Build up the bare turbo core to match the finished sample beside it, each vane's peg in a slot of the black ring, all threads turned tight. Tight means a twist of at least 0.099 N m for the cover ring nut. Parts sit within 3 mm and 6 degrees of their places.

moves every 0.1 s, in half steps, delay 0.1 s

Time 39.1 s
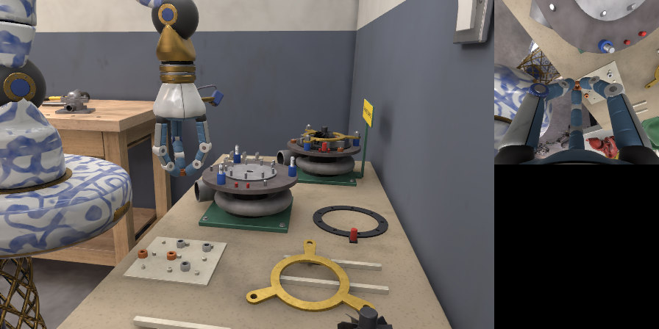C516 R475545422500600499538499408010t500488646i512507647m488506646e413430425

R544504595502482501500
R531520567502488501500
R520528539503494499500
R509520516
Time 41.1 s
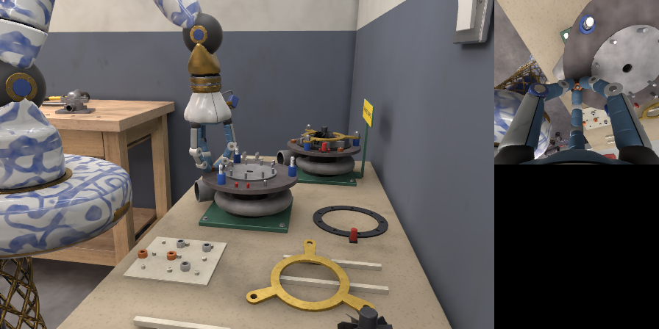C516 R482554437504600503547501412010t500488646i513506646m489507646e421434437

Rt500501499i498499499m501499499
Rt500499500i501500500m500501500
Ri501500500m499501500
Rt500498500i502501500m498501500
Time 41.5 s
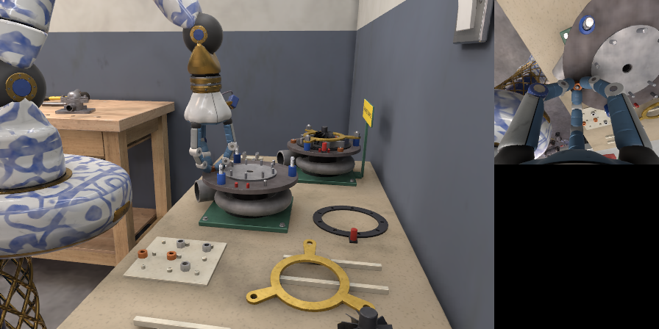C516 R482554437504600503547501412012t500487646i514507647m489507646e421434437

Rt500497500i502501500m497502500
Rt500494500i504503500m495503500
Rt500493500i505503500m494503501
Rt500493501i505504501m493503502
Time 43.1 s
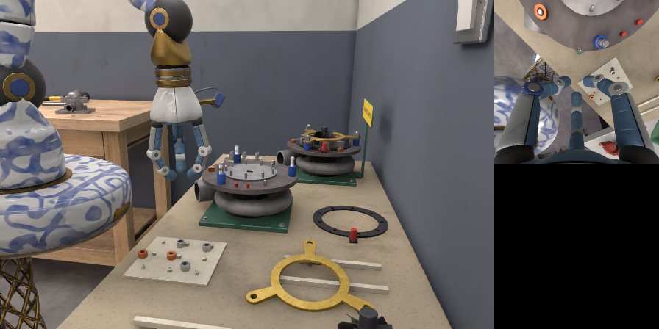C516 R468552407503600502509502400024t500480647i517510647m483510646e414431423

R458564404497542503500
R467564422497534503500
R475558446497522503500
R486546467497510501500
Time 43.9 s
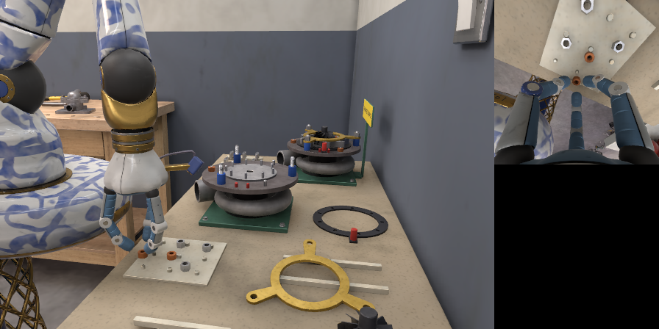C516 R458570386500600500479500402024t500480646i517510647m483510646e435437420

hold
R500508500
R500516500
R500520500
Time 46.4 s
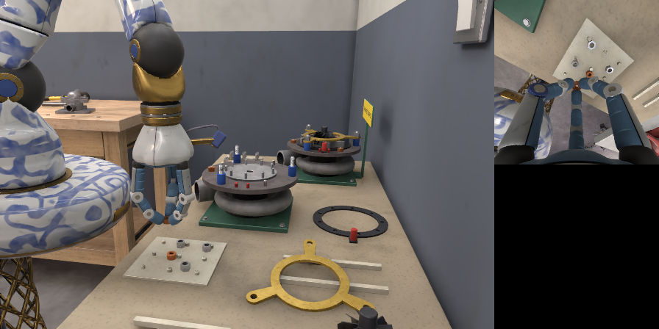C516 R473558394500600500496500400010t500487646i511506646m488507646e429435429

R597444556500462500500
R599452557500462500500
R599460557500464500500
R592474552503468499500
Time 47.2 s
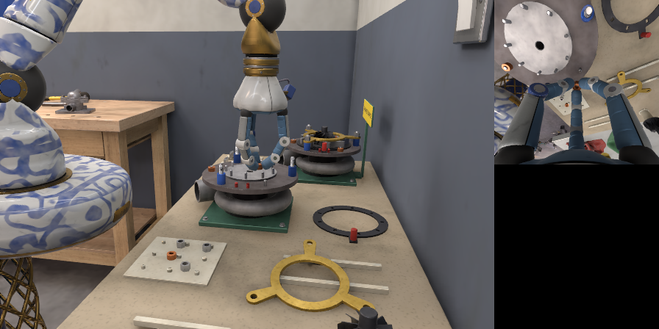C516 R507547414499600500538500408010t500487646i511506646m488507646e441444437

R506514502
hold
hold
hold
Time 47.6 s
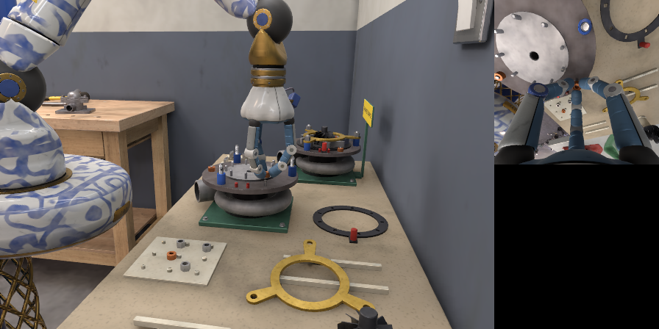C516 R509550415500600500539500408010t500487646i511506646m488507646e443445438

R500502500
R498506499
R498508499
R500508500
R500510500
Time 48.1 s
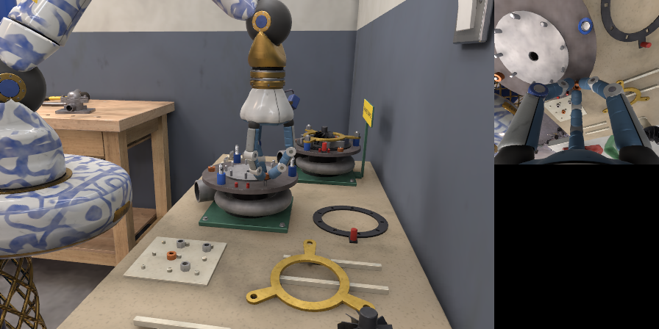C516 R508551415500600500539500408010t500487646i511506646m488507646e443445438

R500512500
R498514499
R500514500
R500508500
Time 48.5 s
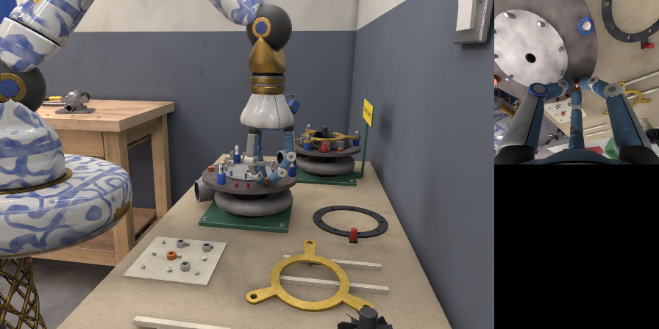C516 R508554415500600500539500408010t500487646i511506646m488507646e445446438

hold
hold
Rt500502499i497498499m503499499
Rt500499500i499500500m500499500
Ri501500500m499500500
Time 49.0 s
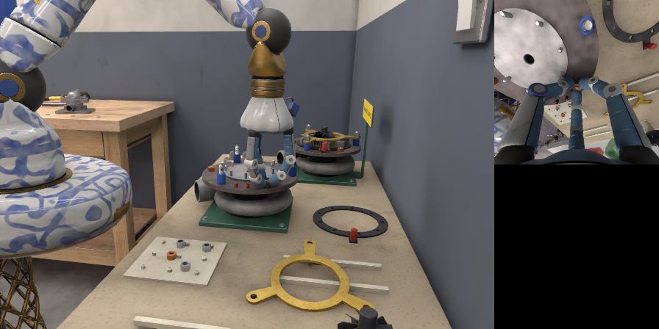C516 R508554415500600500539500408011t500487646i511506646m488507646e445446438

Rt500499500i502501500m498501500
R500502500t500498500
Rt500497500i503502500m497502500
Rt500494500i505503500m495503500
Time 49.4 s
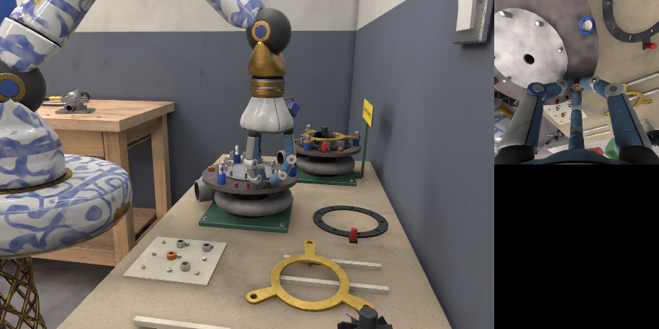C516 R508554415500600500539500408014t500485646i513507646m486507646e445446438

Rt500493500i506504500m494504500
Ri506504501
Rt500496501m496503501
R500490500t500498501i502501501m499501501
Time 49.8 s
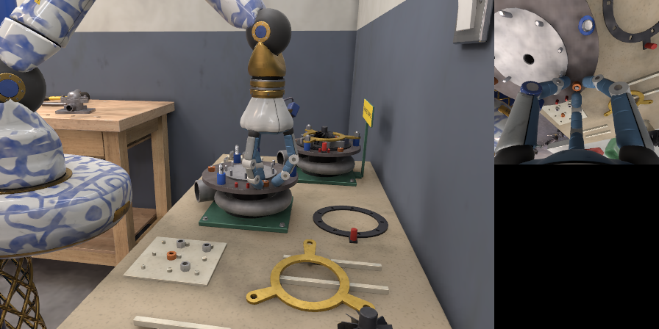C516 R508554415500600500539500408026t500480646i518510646m481511646e445446438

R498470499t500501500i498499500m502499500
R490460492500502500500t500505498i493496497m507496497
R475466480500506500500t500506498i493496497m507496497
R458484468500516500500t500499501i501501501m500500501
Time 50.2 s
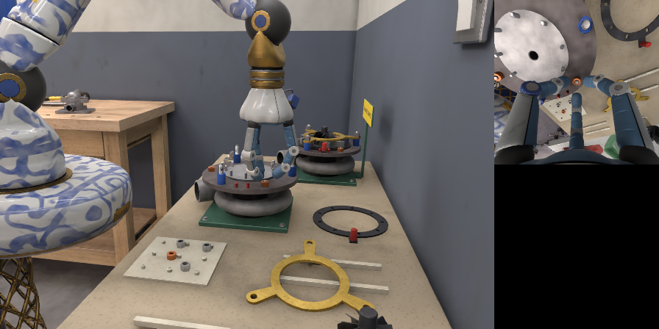C516 R506548413500600500537500407017t500483645i514508644m486508644e440443436

R442506454499526502500t500499501i500500501m499500501
R429526443499534502500t500497501i504502502m497502502
R419544437500540500500
R416556433500544500500e499496485
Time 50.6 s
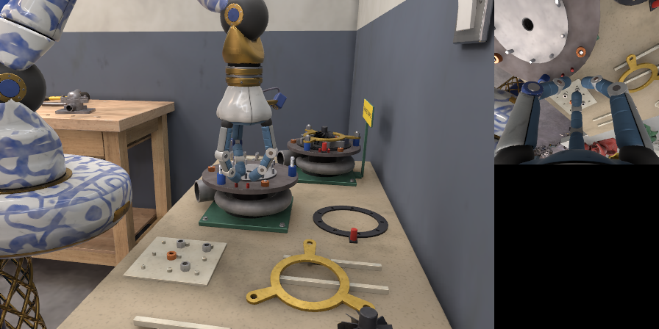C516 R494551404500600500519500402021t500481646i516509646m484509646e435439432

R415562435499544502500
R422560440499540502500
R431556445499536502500
R445546457498526499500
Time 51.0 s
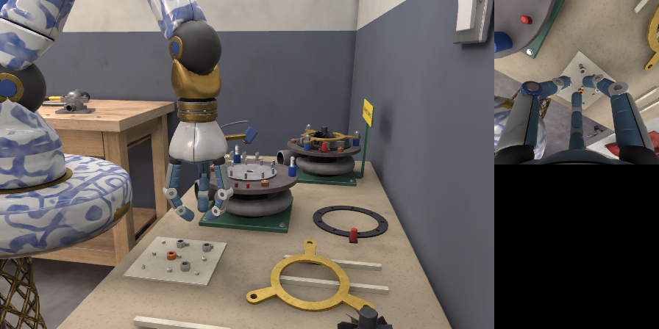C516 R476565389500600501486501401024t500480646i517510646m483510646e439440427

R460536469498514499500
R475520480500506500500
R490508492
hold
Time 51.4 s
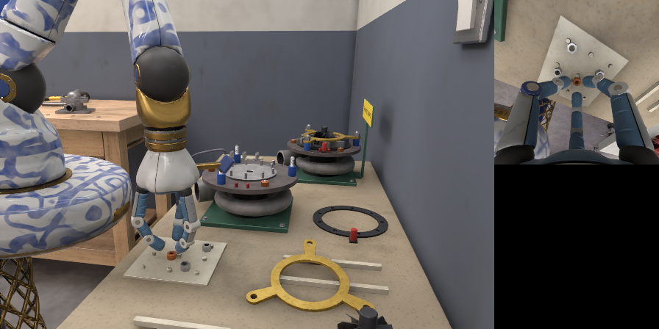C516 R470570385500600501479501402024t500480646i517510646m483510646e441441423

hold
hold
R500508500
R500518500
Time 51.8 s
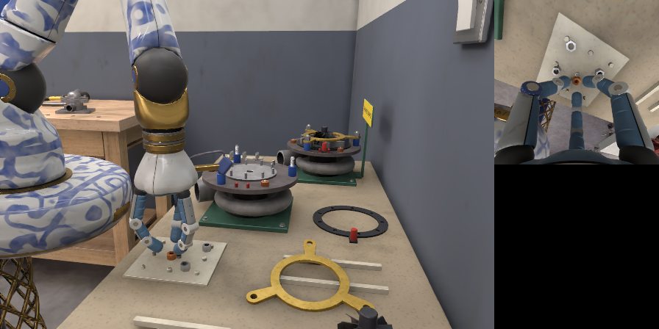C516 R470570385500600500479500402024t500480646i517510646m483510646e442442423

R500520500
R502516501
R502510501
R500504500
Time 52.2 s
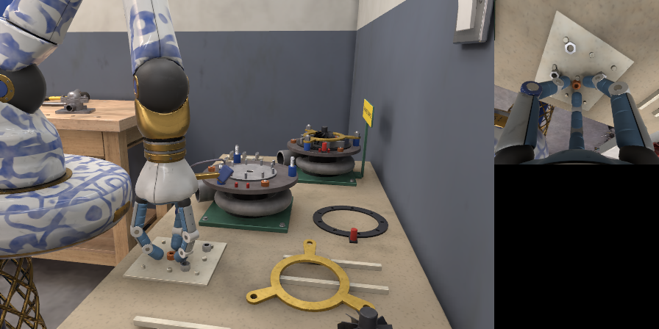C516 R470574385500600500479500402024t500480646i517510646m483510646e445443422

hold
hold
Rt500502500i498499500m501499500
Rt500504500i496498500m503498500
hold
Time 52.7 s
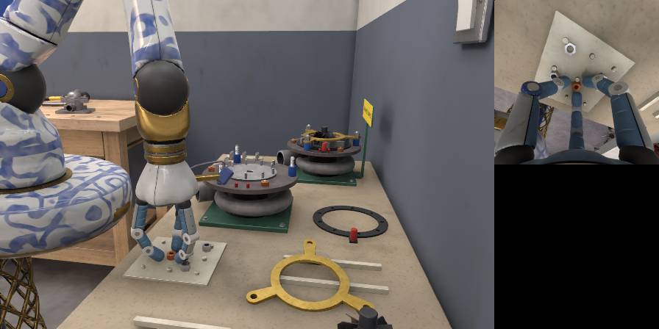C516 R470574385500600500479500402019t500483646i515508646m485509646e445443422

Rt500504500i496498500m504498500
Rt500504500i496498500m504498500
Rt500504500i496498500m503498500
Rt500502500i498499500m501499500
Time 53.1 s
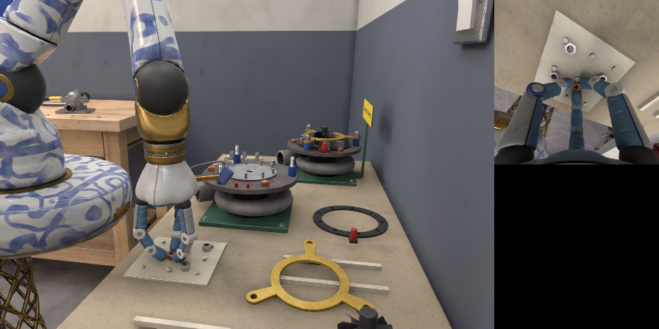C516 R470574385500600500479500402012t500486647i512507647m488507647e445443422

Rt500502499i496498498m504498498
R500500500t500504497i494496496m507496496
R500494500
R500482500i494497497
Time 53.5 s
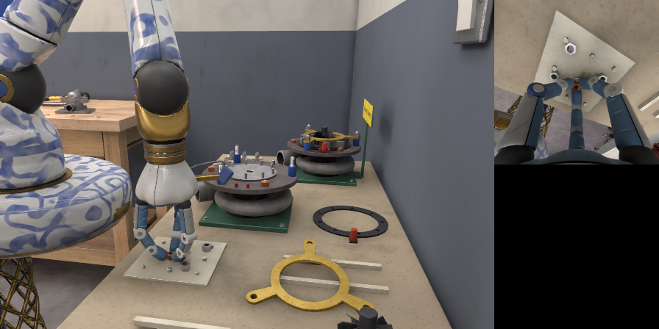C516 R470574385500600500479500402011t500486646i511506646m489507646e444443422

R501460503500498500500m505497497
R504438506500496500500
R513416517500490500500
R521404531499482502500
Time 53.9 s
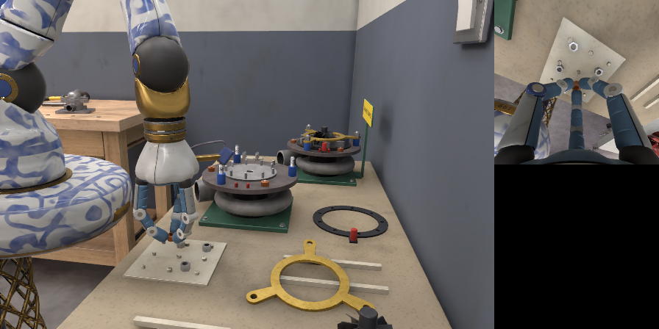C516 R471562386501600500482501402011t500486646i511506646m488507646e434437425

R535404551499478502500
R548412568499476502500
R559428583499474502500
R568446595500474500500e494502530
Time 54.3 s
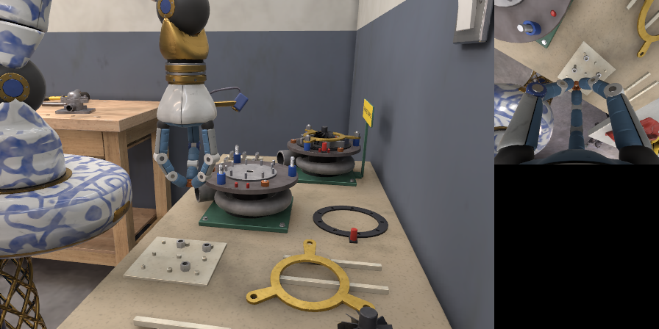C516 R482542402500600500501500400011t500486646i511506646m488507646e421433428

R572466601500474500500
R573480605502474501500
R573492605502474501500
R575502606503474499500
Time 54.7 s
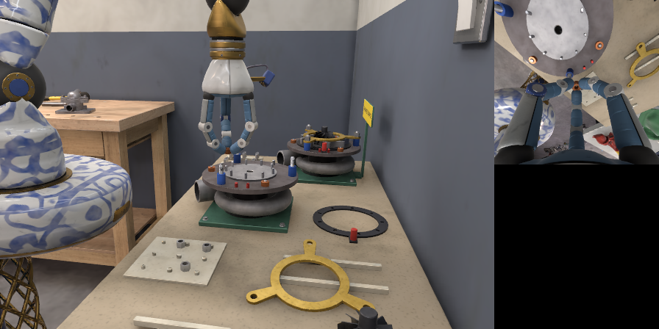C516 R495538421499600499518500402011t500486646i511506646m488507646e426436437

R573514605501474498500
R570524600501474498500
R564534589503478499500
R554538575503482499500
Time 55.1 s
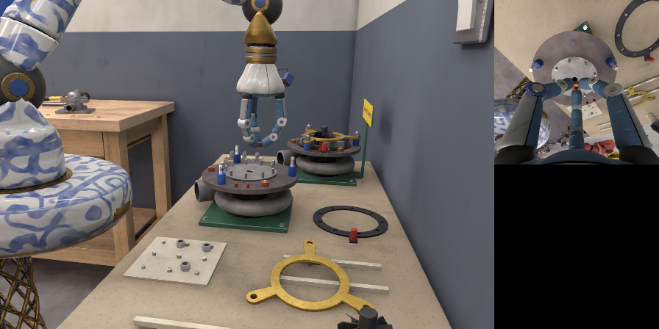C516 R510543441499600499535499406011t500486646i511506646m488507646e437444448

R537538552503490499500
R521534531e523528523
R510522512
hold
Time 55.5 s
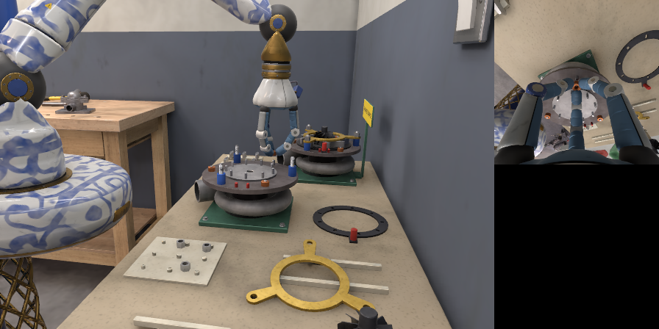C516 R515549449499600500539500408011t500486646i511506646m488507646e442451453

hold
hold
R500504500
R501506498
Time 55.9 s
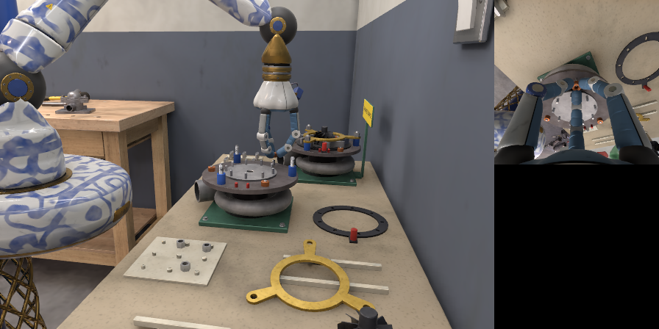C516 R515550449500600500539500408011t500486646i511506646m488507646e442451453

R501506498
R500506500
R500510500
R500512500
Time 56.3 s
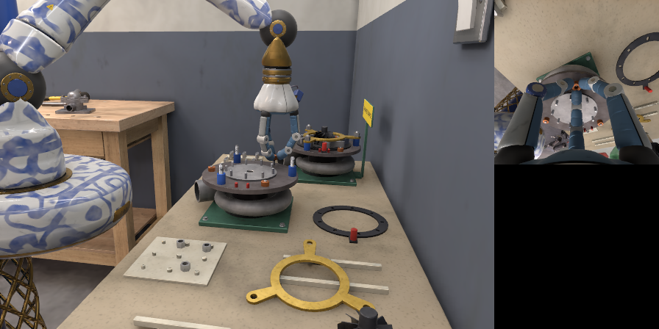C516 R515552449500600500539500408011t500486646i511506646m488507646e443451453

R500514500
R500514500
hold
hold
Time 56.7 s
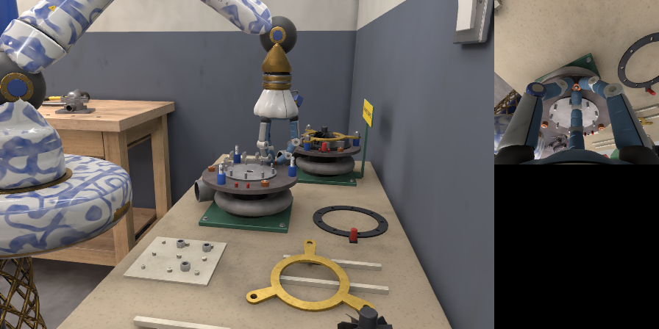C516 R515554449500600500539500408011t500486646i511506646m488507646e444452453

hold
R500500500500498500500t500502500i497499499m503499499
Rt500499500i499500500m500500501
Ri501500500m499500500
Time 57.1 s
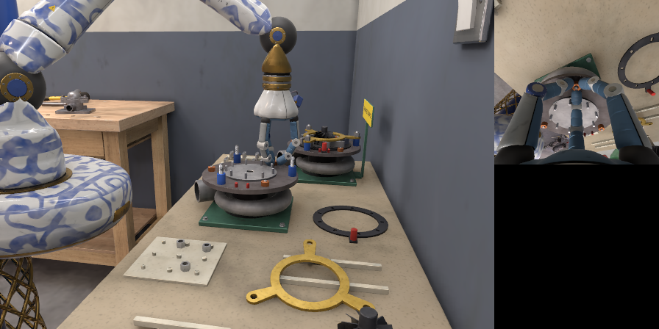C516 R515554449500600500539500408012t500485646i511506646m488507646e444452453

Rt500498500i502501500m499501500
Rt500498500i502501500m498501500
R500498500t500497500i503502500m497502500
R501476498t500491500i510506500m491506500
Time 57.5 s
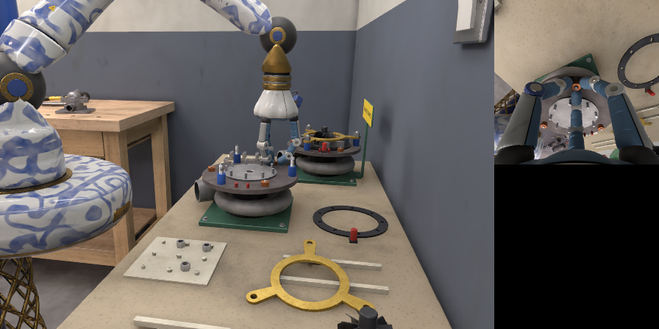C516 R515554449500600500539500408018t500482646i514508646m485508646e444452453

R503448497500496500500t500486500i514509500m486508500
R517418487500480500500t500483501i516510501m484509501
R535402474500460500500t500482501i516510501m484509501
R561402454500442500500t500482500i516509500m484509500
